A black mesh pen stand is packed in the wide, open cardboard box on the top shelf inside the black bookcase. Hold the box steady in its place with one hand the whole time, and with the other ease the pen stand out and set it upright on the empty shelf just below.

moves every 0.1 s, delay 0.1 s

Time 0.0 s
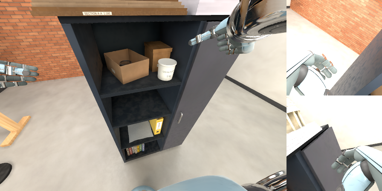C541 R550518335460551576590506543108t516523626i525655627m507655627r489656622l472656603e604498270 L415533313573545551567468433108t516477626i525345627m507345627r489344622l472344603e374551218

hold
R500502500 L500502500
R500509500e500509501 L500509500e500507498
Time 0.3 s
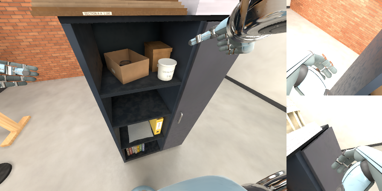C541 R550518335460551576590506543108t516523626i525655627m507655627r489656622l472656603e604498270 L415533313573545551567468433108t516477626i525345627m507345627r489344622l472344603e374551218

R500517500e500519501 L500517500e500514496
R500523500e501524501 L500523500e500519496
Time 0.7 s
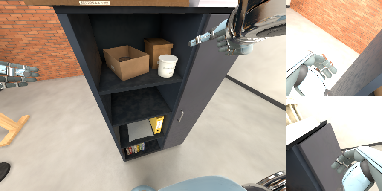C541 R550519335460551576590506543108t516523626i525655627m507655627r489656622l472656603e604497270 L415534313573545551567468433108t516477626i525345627m507345627r489344622l472344603e374549216

R500522500e501522502 L500521499e500520499
R500520500e501522502 L500520500e500518499
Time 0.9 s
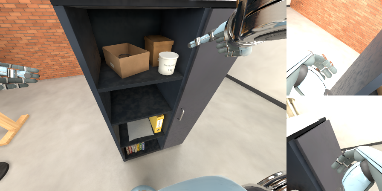C541 R550520335460551576590506543108t516523626i525655627m507655627r489656622l472656603e604498271 L415535312573545551567467433108t516477626i525345627m507345627r489344622l472344603e374550216

R500519499e500522502 L501520500e500518499
R501515499e500522501 L501515500e499514500
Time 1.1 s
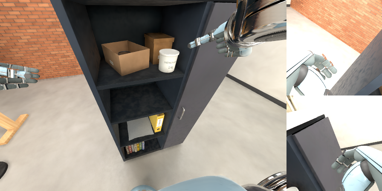C541 R550520335460551576590506543108t516523626i525655627m507655627r489656622l472656603e604498271 L415535312573545551567468433108t516477626i525345627m507345627r489344622l472344603e374549215

R501508500e500515501 L500507500e499507500
Le500500500
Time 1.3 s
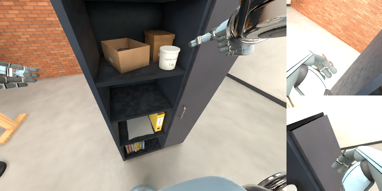C541 R550519334460551576590506543108t516523626i525655627m507655627r489656622l472656603e604498271 L415534312573545551567467433108t516477626i525345627m507345627r489344622l472344603e374548215

hold
hold
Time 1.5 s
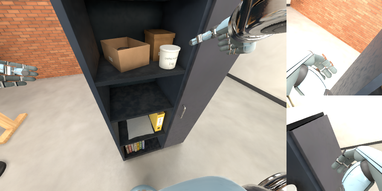C541 R550518335460551576590506543108t516523626i525655627m507655627r489656622l472656603e604500271 L415533312573545551567468433108t516477626i525345627m507345627r489344622l472344603e373548215

hold
R503498504500496499500t500502500i500497500m500498500r500498500l500499501 L507500503502503502500t500498500i500503500m500502500r500502500l500501501
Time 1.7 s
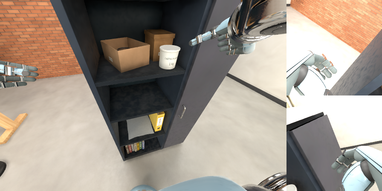C541 R550518335460551576590506543108t516523626i525655627m507655627r489656622l472656603e604500271 L415533312573545551567467433108t516477626i525345627m507345627r489344622l472344603e373548215

R506495510500491498500t500508502i500488500m500488500r500488500l501492503 L515498506505507504500t500495500i500505500m500505500r500505500l500503502
R509493514500487498500t500510502i500488500m500488500r500488500l500491503 L522496508507510506500t500495500i500505500m500505500r500505500l500503502
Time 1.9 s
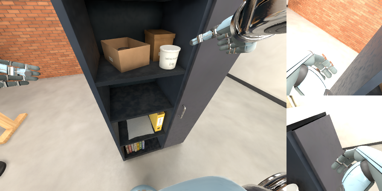C541 R551518336458552574588505547108t516524626i525653627m507654627r489654622l472655604e606501271 L417533313574546549565470430108t516476626i525347627m507346627r489346622l472345604e374548215

R511492515500484498500t500510500i500488500m500488500r500488500l500488501 L526496510507512508500t500495500i500504500m500505500r500505500l500503502
R510493515501483497500t500512500i500488500m500488500r500488500l500489499 L527495512508513509500t500495501i500504501m500502500
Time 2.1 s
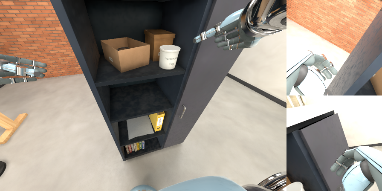C541 R552516339451553569583504556096t516531628i525643627m506644627r489644622l473647607e610508269 L422532315576547546560478423106t516472626i525350627m506350627r489349622l472348605e373549217

R509495515503483497500t500510499i500488500m500488500r500488500l500489499 L528495512508513509500t500499500i500501500
R508497514505483497500i500488500m500488500r500488500l500489499 L528495512508512510500t500494500i500505501m500503500
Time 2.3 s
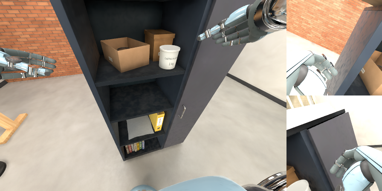C541 R554515342443553563575502566082t516536629i525635627m506636627r489636622l473638606e615517267 L428531317576550541553487416101t516469627i525353628m506351627r489351622l472349606e373549220

R506498512507483497500t500506499i500488500m500488500r500488500l500488500 L528494512507512510500t500501499i500500499m500501500
R503500510508483497500t500509500i500488500m500488500r500488500l500488500 L528494512507511510500
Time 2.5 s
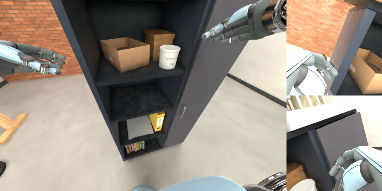C541 R555514345437553557566497575069t516543628i525627627m506628627r489629622l473631606e618526265 L434530320576554537546495411097t516467627i525355628m506353627r489351622l472349606e373548223

R500503509509484497500t500512500i500490500m500489500r500489500l500495500 L528494512507510511500t500503500
R496505508510485498500t500512500i500495500m500495500r500495500l500495500 L527494512506509512500i500499500
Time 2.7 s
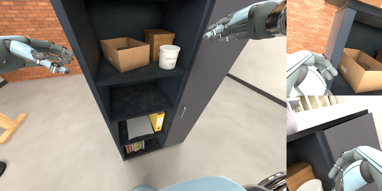C541 R555514347431551551555491583056t516547628i525620627m506620627r489621622l473623606e620536263 L440529323574558533539503408100t516469626i525353627m506353627r489351622l472349606e373546228

R492506509511486498500t500512499i500497500m500497500r500497500l500496500e502531489 L526494513506509512500
R487508511512486498500t500502500i500497500m500498500e500525491 L526493515506508512500
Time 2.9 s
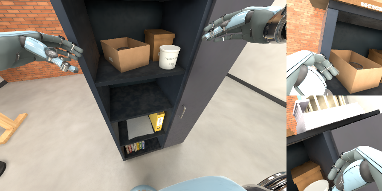C541 R554515349427549547545483588045t516555628i525616627m506617627r489617622l473621606e621544261 L446528325570564531531511406101t516470626i525352627m506353627r489351622l472349606e374544234

R482510512513487498500t500509500i499492499m500495499 L525493517506508513500
R476510514513488498500t500503500i500499500m500499500 L523494519506507514500
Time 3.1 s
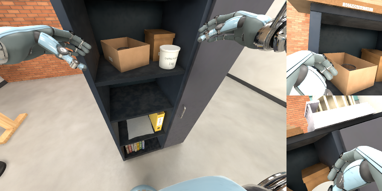C541 R550517351423546544536474590039t516559627i525614627m506615627r489616622l473619606e621549259 L452527329566569529524518405101t516470626i525352627m506353627r489351622l472349606e375543241

R471511517513488498500t500511499i500496500m500498500 L522494521506506514500
R465511520514488497500t500500499i501504500m500502500 L520493525505506514500
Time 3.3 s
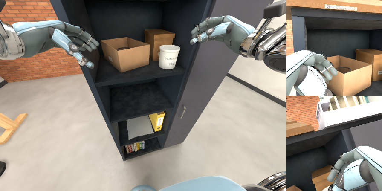C541 R545519354420543541527465590033t516563628i524612627m506614627r489616622l473619606e620553259 L456526333560575529516524404101t516470626i525352627m506353627r489351622l472349606e377541249

R460511523513489495500m500502500 L518493529505505514500
R457510526511490492500i500504500e486508541 L515494532505503514500
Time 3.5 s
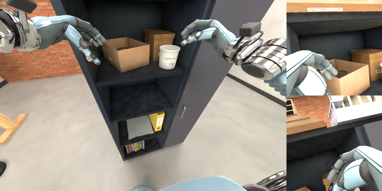C541 R537521359417541539518454587032t516565627i525613627m506614627r489616622l473619606e619555263 L460524339552580529509529405101t516470627i525352627m506352627r489351622l472349606e381539257

R455509527510492490500e479515548 L512494532505503514500
R454506527509494488500e475512549 L510494532504502512500
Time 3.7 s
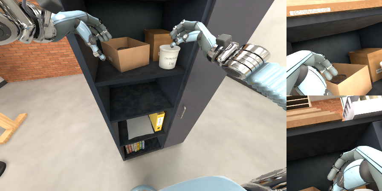C541 R527523365418544536508447584035t516564627i525615627m506615627r489616622l473619606e616556272 L463523346544584531503533406101t516470627i525352627m506352627r489351622l472349606e385536264

R455504527508495486500t500499500e473504547 L509495531504502511500
R459503525507496484500e475493542 L507496529504501510500
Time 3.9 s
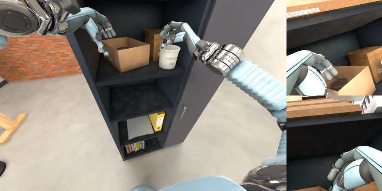C541 R517525370421549536499441580035t516564627i525615627m506615627r489616622l473619606e611559282 L465522353537587532498535406101t516470627i525352627m506352627r489351622l472349606e388534269

R464503523506497483500 L505496527504501509500
R470501521506498483500 L505496525503501508500
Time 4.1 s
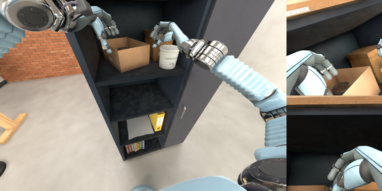C541 R509526376426557536489437577035t516564627i525615627m506615627r489616622l473619606e605558292 L467522359530589534494537407101t516470627i525352627m506352627r489351622l472349606e392532273

R474500518505498482500 L504497524502500507500
R478500516504498482500 L503497523502500506500
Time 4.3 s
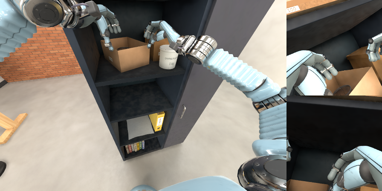C541 R503527381434565538479436574035t516564627i525615627m506615627r489616622l473619606e601553298 L468521365525590535491538408101t516470627i525352627m506352627r489351622l472349606e395531277

R482500515503498482500 L503498522503500506500
R486500514502498482500 L503499522503500505500
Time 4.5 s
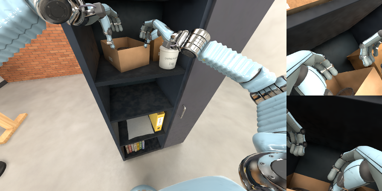C541 R498528384443572539469437572035t516564627i525615627m506615627r489616622l473619606e598547303 L468520370521591536489539409101t516470627i525352627m506352627r489351622l472349606e398530280

R489500513501498482500 L503498521502500505500
R492500512501498483500 L502499519501499504500
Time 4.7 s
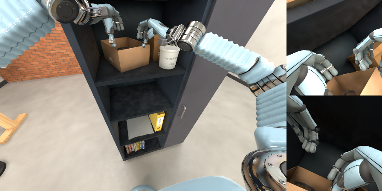C541 R496528387452579539460441570035t516564627i525615627m506615627r489616622l473619606e595540306 L469520375517591538487540409101t516470627i525352627m506352627r489351622l472349606e401529282

R495501510500498485500e490477507 L502499518502499503500
R497501508500498488500e491478505 L501499515502500503500
